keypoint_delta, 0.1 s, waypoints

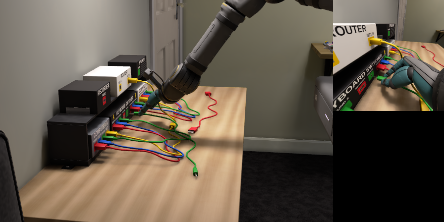R -74 365 1272, -69 71 15, 20 -1 98, 0, tips 12 29 105, 13 47 107, 5 37 55. Base. Camera 1165, 0 28 96, 100 1 0

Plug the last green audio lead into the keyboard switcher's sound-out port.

R502501501498498502496498494t501507498i501492497m500500499 B500500500
